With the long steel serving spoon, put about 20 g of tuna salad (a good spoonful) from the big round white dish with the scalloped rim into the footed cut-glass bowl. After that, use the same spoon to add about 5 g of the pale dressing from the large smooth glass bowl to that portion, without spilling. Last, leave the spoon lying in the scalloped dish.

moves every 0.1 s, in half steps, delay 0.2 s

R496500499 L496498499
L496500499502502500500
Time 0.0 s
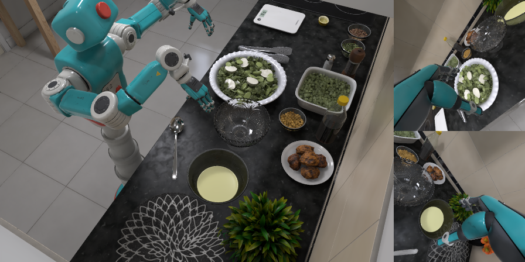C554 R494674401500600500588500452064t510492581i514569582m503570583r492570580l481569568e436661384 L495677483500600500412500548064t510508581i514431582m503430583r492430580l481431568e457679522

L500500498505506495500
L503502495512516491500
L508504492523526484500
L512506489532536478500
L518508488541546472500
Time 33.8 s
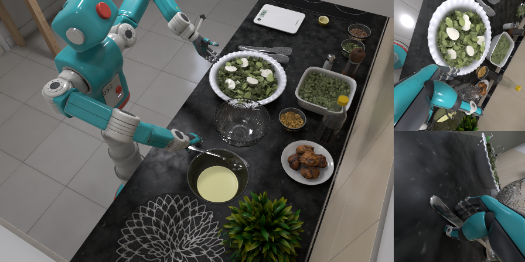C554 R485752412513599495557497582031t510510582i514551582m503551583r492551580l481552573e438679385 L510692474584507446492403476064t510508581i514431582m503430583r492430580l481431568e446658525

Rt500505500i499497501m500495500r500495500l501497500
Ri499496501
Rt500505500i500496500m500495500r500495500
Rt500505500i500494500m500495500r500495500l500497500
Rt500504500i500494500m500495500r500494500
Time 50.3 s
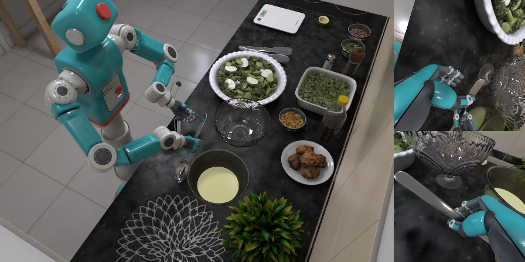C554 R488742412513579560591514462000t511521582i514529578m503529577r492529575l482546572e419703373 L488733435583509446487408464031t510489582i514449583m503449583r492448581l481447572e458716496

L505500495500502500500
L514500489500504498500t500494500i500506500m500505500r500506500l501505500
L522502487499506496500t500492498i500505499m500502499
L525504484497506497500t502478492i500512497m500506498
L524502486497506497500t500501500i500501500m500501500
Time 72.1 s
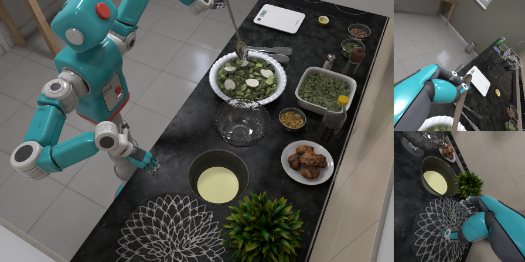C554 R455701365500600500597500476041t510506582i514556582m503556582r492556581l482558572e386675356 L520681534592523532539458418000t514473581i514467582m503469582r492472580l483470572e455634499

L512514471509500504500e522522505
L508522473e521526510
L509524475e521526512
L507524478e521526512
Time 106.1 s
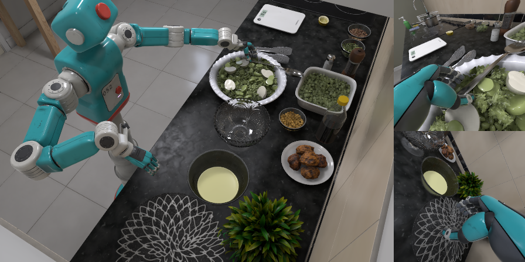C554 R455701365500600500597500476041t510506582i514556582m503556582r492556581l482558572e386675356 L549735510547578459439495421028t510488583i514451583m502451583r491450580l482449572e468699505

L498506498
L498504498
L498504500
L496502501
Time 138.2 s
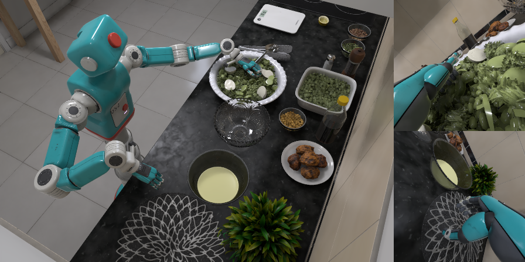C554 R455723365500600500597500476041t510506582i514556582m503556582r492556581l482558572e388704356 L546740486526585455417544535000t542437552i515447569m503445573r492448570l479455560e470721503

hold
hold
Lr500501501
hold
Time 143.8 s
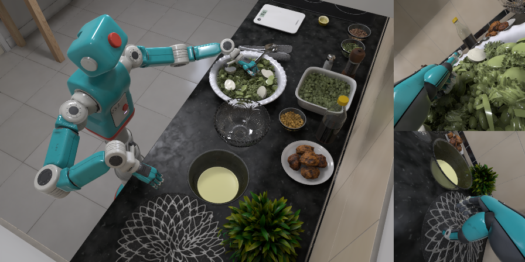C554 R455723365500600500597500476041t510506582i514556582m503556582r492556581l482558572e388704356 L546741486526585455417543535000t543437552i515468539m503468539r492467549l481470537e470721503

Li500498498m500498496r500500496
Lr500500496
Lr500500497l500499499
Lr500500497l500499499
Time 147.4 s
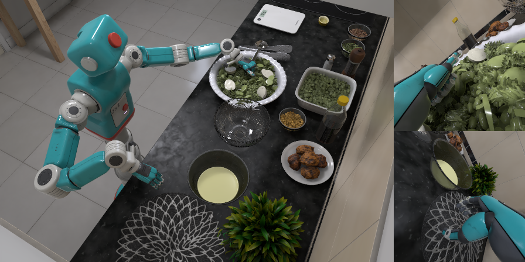C554 R455723365500600500597500476041t510506582i514556582m503556582r492556581l482558572e388704356 L546741486526585455417544535000t543437552i515469537m503470536r492471532l481471531e470721503

L496494499
L494490499
L493486497503500497500
L491482496505500497500i500499499m500499499r500499499l500499500
L487476495507500496500
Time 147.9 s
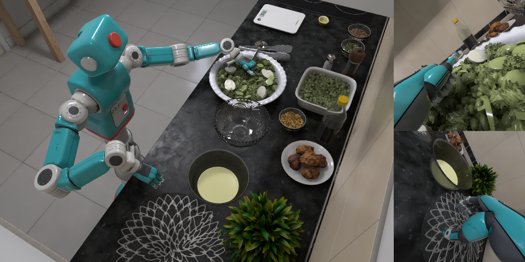C554 R455723365500600500597500476041t510506582i514556582m503556582r492556581l482558572e388704356 L546740486526585455417544535000t543437552i515469537m503470536r492472532l481471531e470721503

L484472491507502496500i500498499m500498499
L481470488509502496500
L478468485513502495500m500497499r500498498l500499498
L473470480513504495500
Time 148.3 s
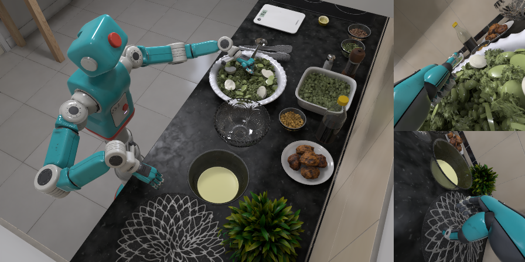C554 R455723365500600500597500476041t510506582i514556582m503556582r492556581l482558572e388704356 L544735485528587459418544537000t543437552i515469537m503470535r492472532l481471532e468721506

L468474475511508495500
L459478464507510496500
L450482454506512499500
L440490446502516502500
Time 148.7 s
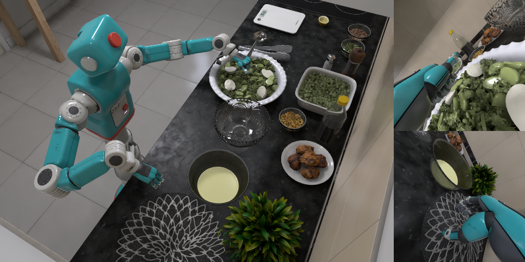C554 R455723365500600500597500476041t510506582i514556582m503556582r492556581l482558572e388704356 L539729480529589465421543544000t543437552i515469537m503470536r492472532l481471531e465720510

L436492443500518502500
L435494439498518502500
L435494439498518502500
L440494446498516502500
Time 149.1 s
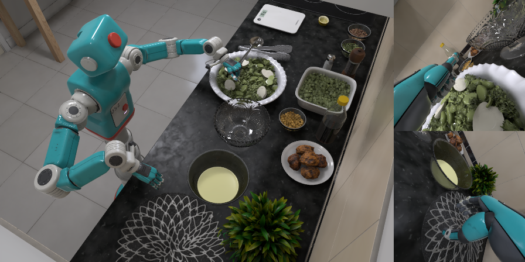C554 R455723365500600500597500476041t510506582i514556582m503556582r492556581l482558572e388704356 L527727469525589463426542553000t543437552i515469537m503470536r492472532l481471531e461721514

L449494454500514502500
L462496468500512502500
L473496480
L486498491500504500500
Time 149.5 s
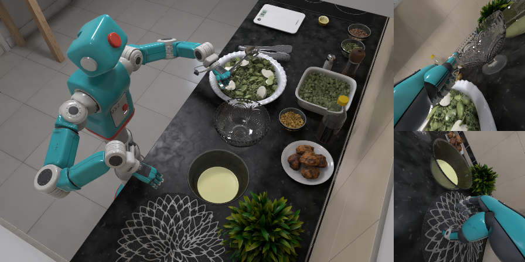C554 R455723365500600500597500476041t510506582i514556582m503556582r492556581l482558572e388704356 L516727458519590460432541560000t543437552i515469537m503470536r492472532l481471531e459722515

hold
hold
hold
L496498501
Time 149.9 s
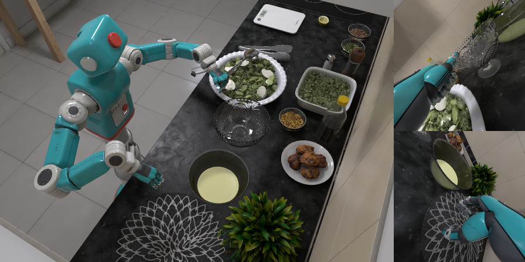C554 R455723365500600500597500476041t510506582i514556582m503556582r492556581l482558572e388704356 L514727456517590459433541562000t543437552i515469537m503470536r492472532l481471531e459722515

L493492497500500500500
L488482494497502503500
L478466486490504509500
L468446477481506515500
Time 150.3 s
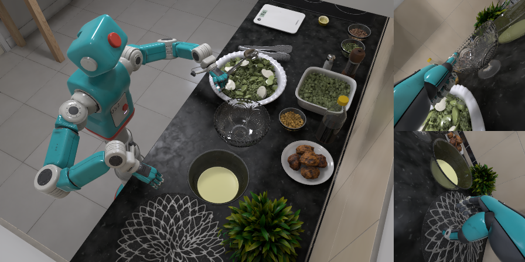C554 R455723365500600500597500476041t510506582i514556582m503556582r492556581l482558572e388704356 L513726455517589458433541562000t543437552i515469537m503470536r492472532l481471531e459722515

L463430472476508520500
L460420470472510523500
L463416472470512523500
L465418473470512523500
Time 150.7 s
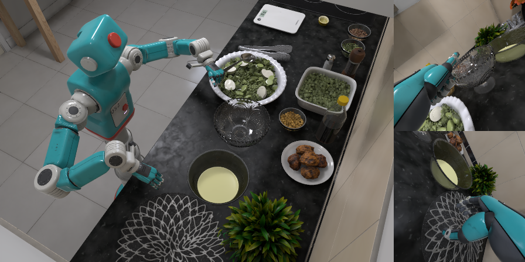C554 R455723365500600500597500476041t510506582i514556582m503556582r492556581l482558572e388704356 L507714450504584446431542559000t543437552i515469537m503470536r492472532l481471531e462720514

L468420477470512523500
L471422482470510523500
L476426487470510523500
L484432493471510525500
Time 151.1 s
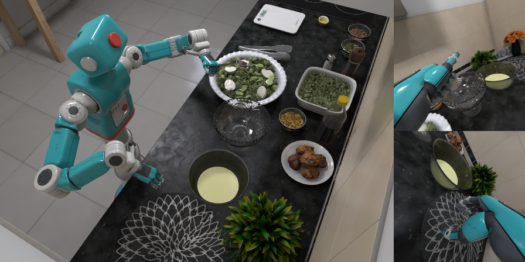C554 R455724365500600500597500476041t510506582i514556582m503556582r492556581l482558572e388704356 L500697444486569429428542556000t543437552i515469537m503470536r492472532l481471531e467716511

L498440502471508527500
L516448515473504527500
L531456526474502529500
L539462534476500530500
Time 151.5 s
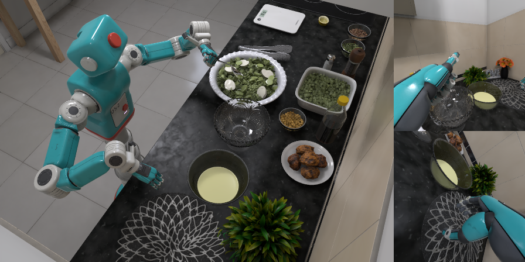C554 R455724365500600500597500476041t510506582i514556582m503556582r492556581l482558572e388704356 L498683443470549418424539552000t543437552i515469537m503470536r492472532l481471531e471714506

L546470539476500530500
L548476540476500530500
L545486537479500525500
L538500532484498520500
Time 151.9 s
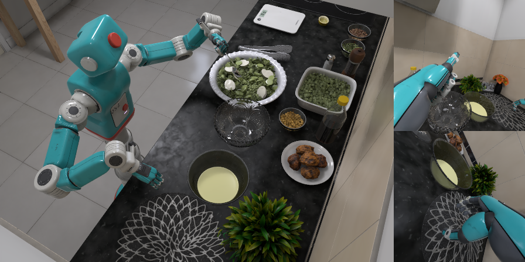C554 R455723365500600500597500476041t510506582i514556582m503556582r492556581l482558572e388704356 L507675450461526412416530546000t543437552i515469537m503470536r492472532l481471531e473712503

L529510526489498515500
L521518520
L516520515
L515520513502500498500
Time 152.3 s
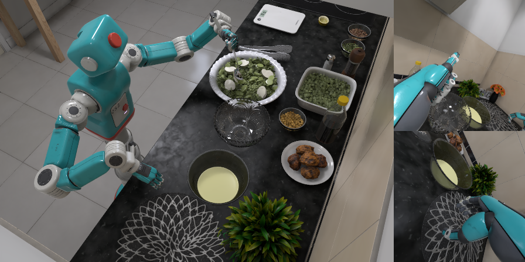C554 R455723365500600500597500476041t510506582i514556582m503556582r492556581l482558572e388704356 L515675456459511410413523543000t543437552i515469537m503470536r492472532l481471531e475712501

L516518515
L516516515503500497500
L511518512505500495500
L506522507506500492500
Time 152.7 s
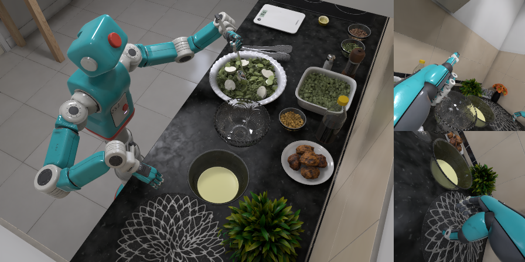C554 R455723365500600500597500476041t510506582i514556582m503556582r492556581l482558572e388704356 L519679459459511410413523543000t543437552i515469537m503470536r492472532l481471531e475712500

L494526499509500488500
L481534490514500480500
L472540484519500475500
L469542480520500473500
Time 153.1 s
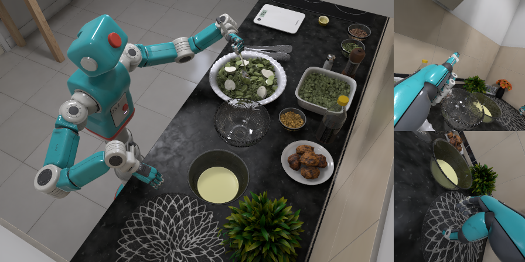C554 R455723365500600500597500476041t510506582i514556582m503556582r492556581l482558572e388704356 L520684460460519411414527544000t543437552i515469537m503470536r492472532l481471531e475712500

L471538482517500478500
L478530486512500483500
L488516494508500490500
L494506499
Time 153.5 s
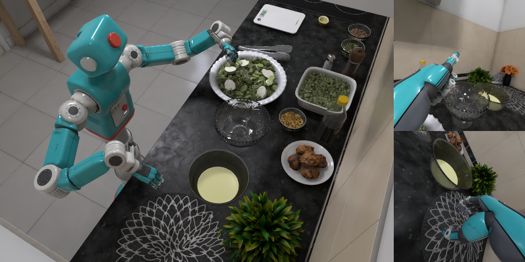C554 R455724365500600500597500476041t510506582i514556582m503556582r492556581l482558572e388704356 L515693456464537414419535548000t543437552i515469537m503470536r492472532l481472531e472718503

L496500501
L496500501
hold
Lm500498499l500499500
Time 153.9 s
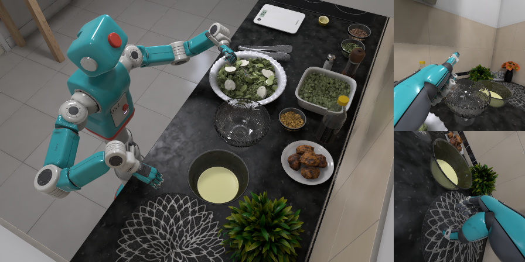C554 R455723365500600500597500476041t510506582i514556582m503556582r492556581l482558572e388704356 L514695455466540415420536549000t543437552i515469537m503470536r492472532l481472531e471719504

Lr500499499
Lr500498498l500499499
hold
hold
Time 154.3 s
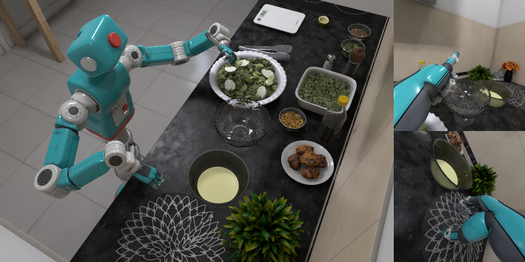C554 R455723365500600500597500476041t510506582i514556582m503556582r492556581l482558572e388704356 L514695455466540415420536549000t543437552i515469537m503470536r492472532l481471532e471719504

hold
hold
hold
hold
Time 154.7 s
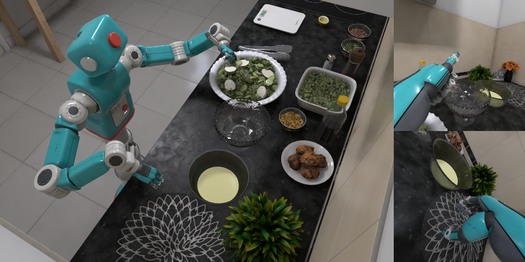C554 R455723365500600500597500476041t510506582i514556582m503556582r492556581l482558572e388704356 L514695455466540415420536549000t543437552i515469537m503470536r492472532l481471531e471719504

hold
hold
hold
hold
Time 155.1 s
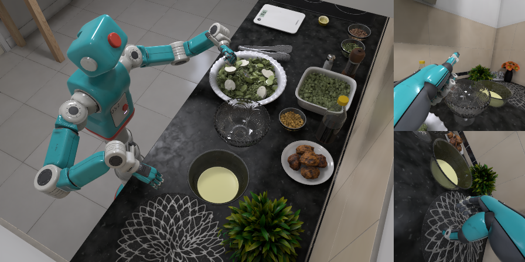C554 R455723365500600500597500476041t510506582i514556582m503556582r492556581l482558572e388704356 L514695455466540415420536549000t543437552i515469537m503470536r492472532l481471531e471719504

hold
hold
hold
hold
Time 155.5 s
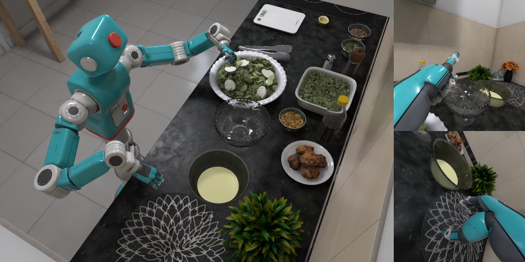C554 R455724365500600500597500476041t510506582i514556582m503556582r492556581l482558572e388704356 L514695455466540415420536549000t543437552i515469537m503470536r492472532l481471531e471719504

hold
hold
hold
hold
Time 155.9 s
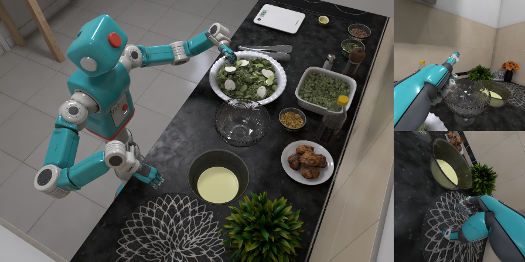C554 R455723365500600500597500476041t510506582i514556582m503556582r492556581l482558572e388704356 L514695455466540415420536549000t543437552i515469537m503470536r492472532l481471531e471719504

hold
hold
hold
hold
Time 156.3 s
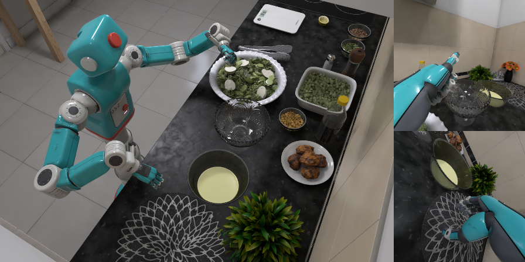C554 R455723365500600500597500476041t510506582i514556582m503556582r492556581l482558572e388704356 L514695455466540415420536549000t543437552i515469537m503470536r492472532l481471531e471719504

hold
hold
hold
hold
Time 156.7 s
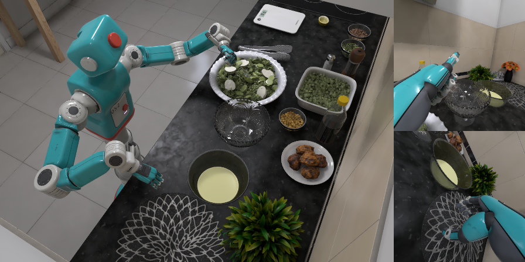C554 R455723365500600500597500476041t510506582i514556582m503556582r492556581l482558572e388704356 L514695455466540415420536549000t543437552i515469537m503470536r492472532l481471531e471719504

hold
hold
hold
hold
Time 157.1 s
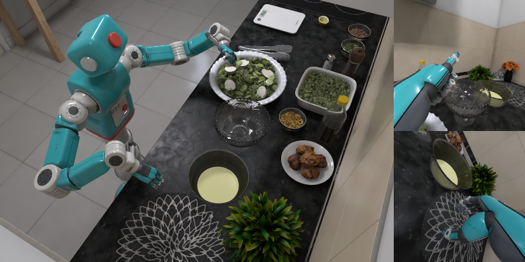C554 R455723365500600500597500476041t510506582i514556582m503556582r492556581l482558572e388704356 L514695455466540415420536549000t543437552i515469537m503470536r492472532l481471531e471719504

hold
hold
hold
hold
